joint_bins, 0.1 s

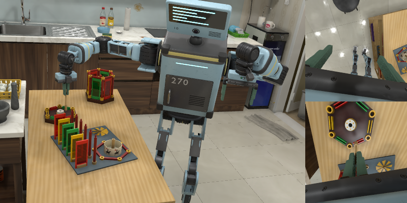R joints 116 120 -101 101 -94 86 -63, 179 -682 189, 0 1 -100, -69 72 0, 5. L joints 125 29 -75 71 -83 115 -134, 548 212 461, 0 0 -100, 0 -100 0, 110. Torso joints 466. Base. Camera 1977 6 1025, -91 -9 -41, -15 98 11

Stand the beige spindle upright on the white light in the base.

127 129 128 119 129 126 117 1 128 128 128 128 128 128 128 255 128 128 128 128
